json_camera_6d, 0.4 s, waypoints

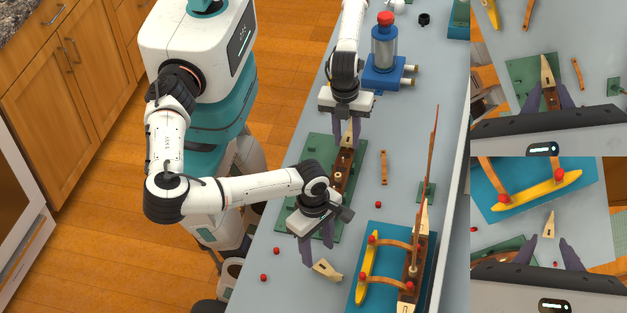R 190 220 1572, 14 68 72, -73 56 -39, 58. L 290 -39 1781, 14 67 73, 93 16 -33, 35. Base. Camera 1368, -14 -68 -72
{"right": {"position": [0.190, 0.220, 1.572], "rotation": [0.665, 0.474, -0.578, -0.735, 0.556, -0.389], "gripper": 0.058}, "left": {"position": [0.290, -0.039, 1.781], "rotation": [0.344, -0.721, 0.602, 0.928, 0.164, -0.334], "gripper": 0.035}, "base": [0.000, 0.000, 0.000]}

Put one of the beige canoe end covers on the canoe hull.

{"right": {"position": [0.190, 0.220, 1.572], "rotation": [0.665, 0.474, -0.578, -0.734, 0.556, -0.389], "gripper": 0.058}, "left": {"position": [0.292, -0.029, 1.791], "rotation": [0.349, -0.720, 0.600, 0.925, 0.162, -0.344], "gripper": 0.000}, "base": [0.000, 0.000, 0.000]}
